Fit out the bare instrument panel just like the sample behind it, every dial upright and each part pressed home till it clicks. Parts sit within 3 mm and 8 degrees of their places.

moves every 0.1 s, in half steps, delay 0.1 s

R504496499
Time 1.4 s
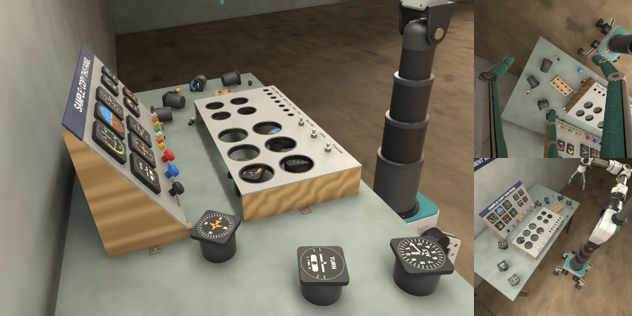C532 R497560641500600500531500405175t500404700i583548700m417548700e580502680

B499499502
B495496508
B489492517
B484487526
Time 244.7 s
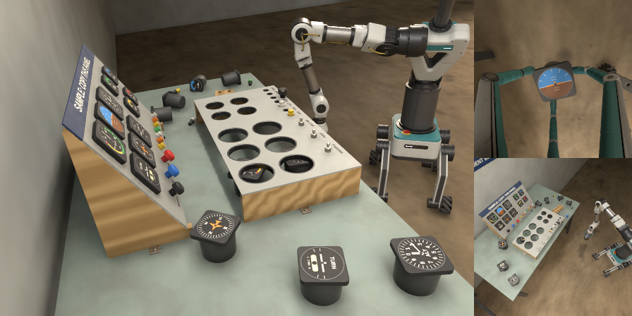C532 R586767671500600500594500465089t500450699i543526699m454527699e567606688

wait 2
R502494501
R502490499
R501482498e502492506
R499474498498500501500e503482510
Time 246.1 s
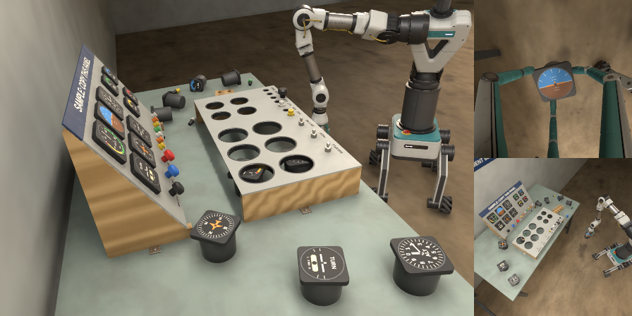C532 R586751670500600499594500465089t500449699i542526699m454527699e569589693

R502430499e509438510
R502436499e508446506
R501440502e507446508
R501440502e507446508
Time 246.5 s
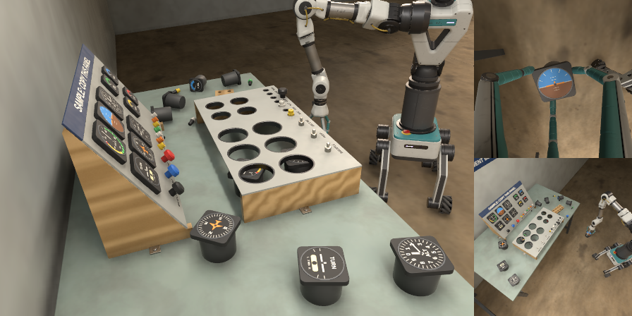C532 R586740670500600499594500465089t500449699i542526699m454527699e571579694

R501436502e508444506
R502434501e509444502
R502438501e507442502
R502436501e509444502
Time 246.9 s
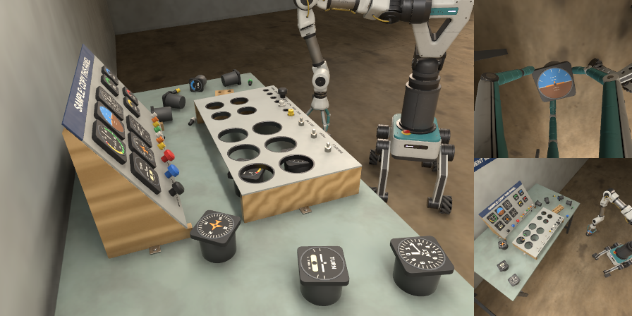C532 R586731670500600499594500465089t500449699i542526699m454526699e572570696

R502442501i467478492m536475492e507448502
R502440501e508446500
R501448502e506454500
R502444501e508450498
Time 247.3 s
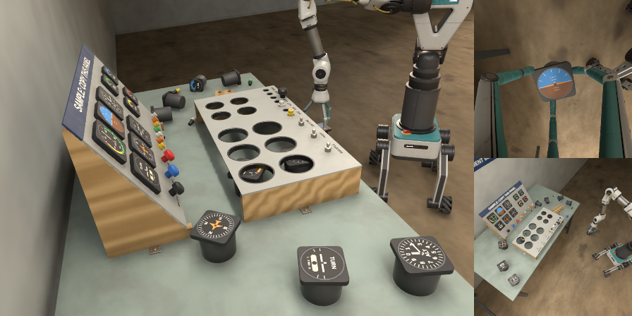C532 R586722670500600499594500465089t500449699i542525699m454527699e574561696

R502446501e506450500
R502440501e508446498
R502440501e508446498
R502438501e508442498
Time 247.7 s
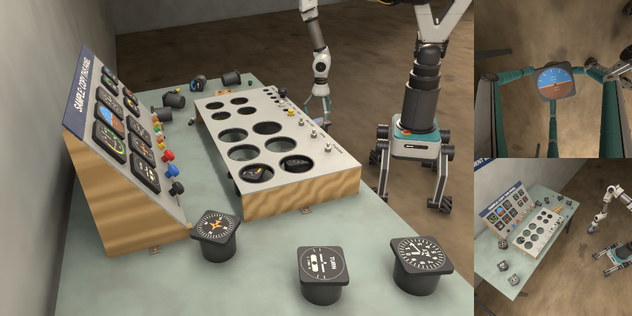C532 R586714670500600499594500465089t500449699i542525699m454527699e575552697

R502436501e508440498
R503434503e509438495
R503436503e508442493
R503438503e508442493
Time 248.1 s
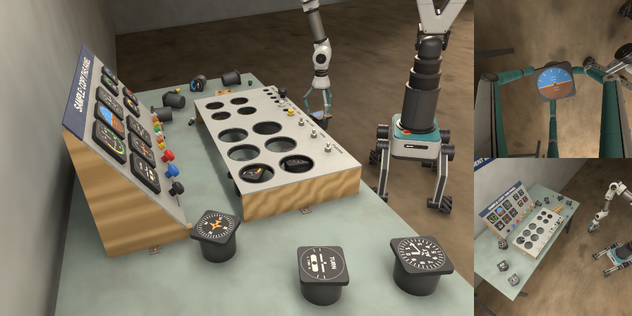C532 R586704670500600499594500465089t500449699i542525699m454527699e576542696

R502442501e507446494
R502440501t499529496i467478492m537474492e507446496
R502440501e507446496
R503442503e505448496
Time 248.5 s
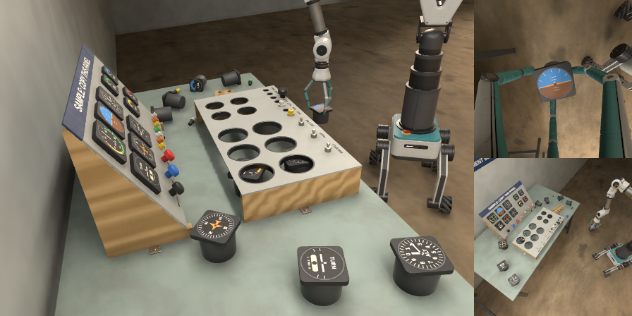C532 R586695671500600499594500465089t500449699i542525699m454527699e577533696

R502442501e505446496
R502440501502500499500e507444494
R502442501e505448494
R503442503e505446496
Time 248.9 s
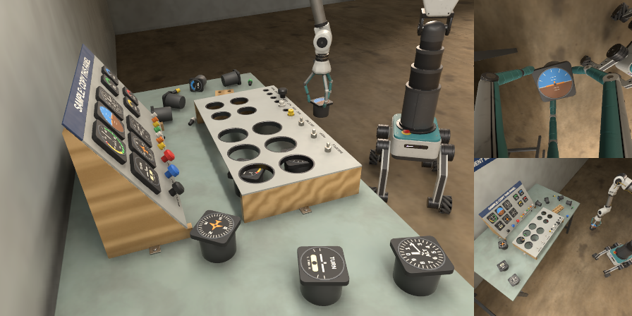C532 R586686671500600500594500465089t500449699i542525699m454527699e578524695

R502444501e505448494
R502442501e505446494
R502442501t499529495i468479492e503448495
R502442501e503448497
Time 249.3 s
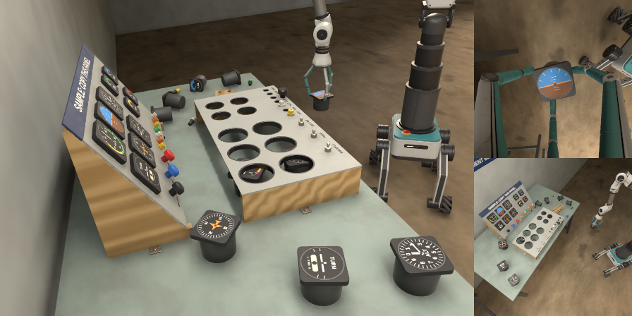C532 R586678671500600500594500465089t500449699i542525699m454527699e579516695

R503444503e503450497
R503450503e501456498
R502456501e501462496
R502464501e499470498
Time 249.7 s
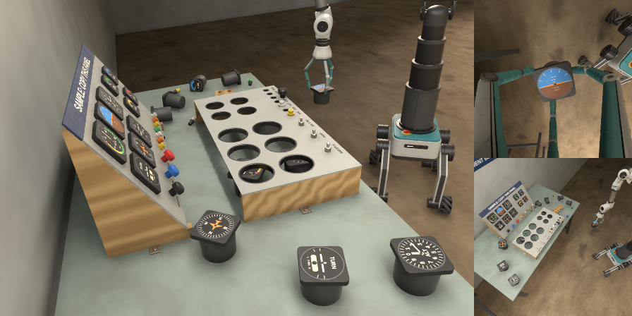C532 R586670671500600500594500465089t500449699i542525699m454526699e580508695

R502472501e500484500
hold
hold
hold
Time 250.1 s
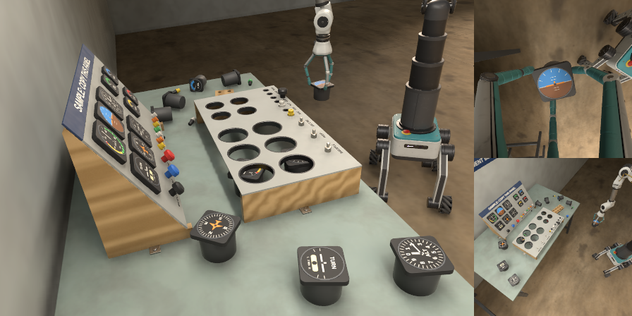C532 R586667671500600500594500465089t500449699i542525699m454526699e579505695

hold
Rt499529496i469479492m537474491
hold
R498490499500504500500
R493486496500508500500
R485482492500512500500
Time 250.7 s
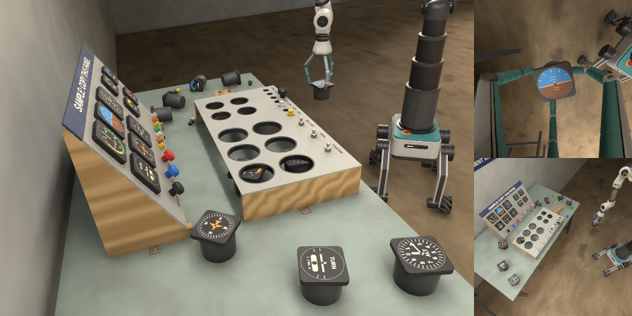C532 R585666671500600500593500464089t500449699i543525699m454526699e580505694

R480480487500514500500
R475478485500518500500
R470474484500520500500
R468470484500524500500t499529496i470480493m537473491e510476478
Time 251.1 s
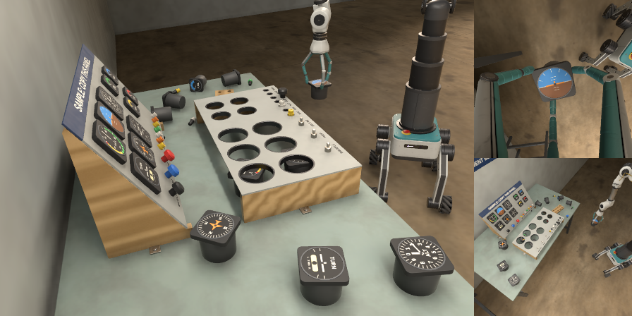C532 R581664668500600500589500455089t500449699i543525699m454526699e581502691

R468468484500526500500e512478476
R466468483501528502500e512478476
R468468484501530502500
R468466484501532502500
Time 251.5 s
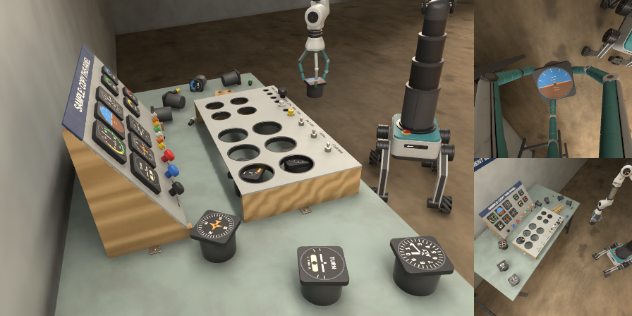C532 R575660666500600501582500442089t500449699i543525699m454526699e583497688

R471466486500532500500
R475468486498530501500e518478463
R478470490500528500500e518482463
R483472492501526502500e518486463
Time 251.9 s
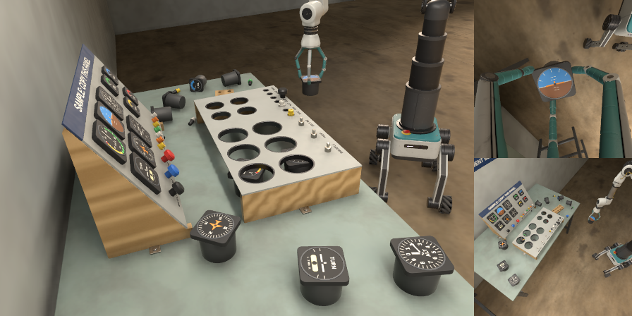C532 R570655663500600500570500429089t500449699i543525699m454526699e586493683

R488476495501524502500e519488459
R493480496501520502500e514492469
R495482497501518502500e499498504
R497482497500518500500e482506551
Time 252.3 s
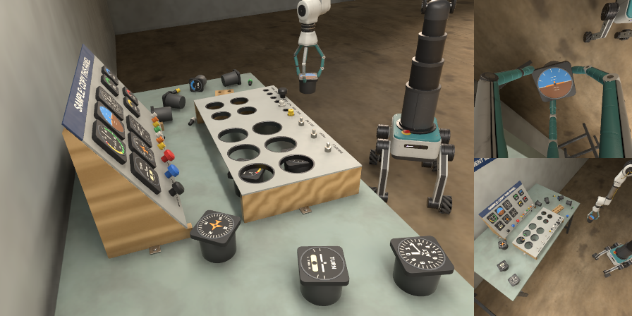C532 R567652662500600500561500421089t500449699i543525699m454526699e587490680

R499480498500522500500e466518598
R499478498500524500500e457532631
R498476494500528500500e458544648
R498474492498530501500t499529496i471480493e464560648
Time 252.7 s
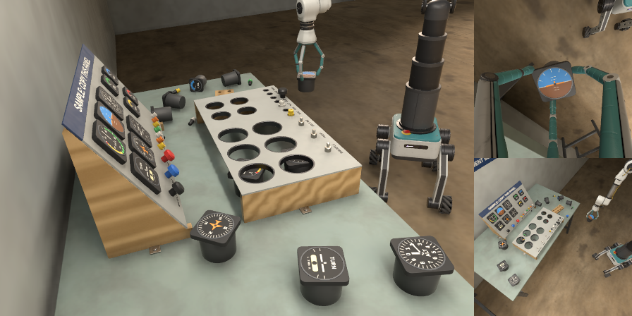C532 R567650661500600501550501414089t500449699i543525699m454526699e582493697

R497474490498530501500e472576646
R499474490498528501500t499529496e480588639
R502476491500526500500t499529496e488602631
R503476491500522500500t499529496e496612616
